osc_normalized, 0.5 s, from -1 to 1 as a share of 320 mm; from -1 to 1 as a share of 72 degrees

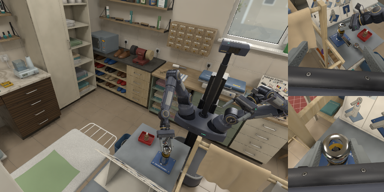R 628 -123 150, 62 49 -61, 62 -78 0, 55. L 392 139 428, 65 -54 -53, -64 -77 0, 110. Base. Camera 1275 -1 993, -73 -37 -58, -51 86 9

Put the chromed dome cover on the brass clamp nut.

[0.000, 0.001, -0.086, 0.000, 0.000, 0.000, 0.18, 0.000, 0.000, 0.000, 0.000, 0.000, 0.000, -1.00, 0.000, 0.000, 0.000]
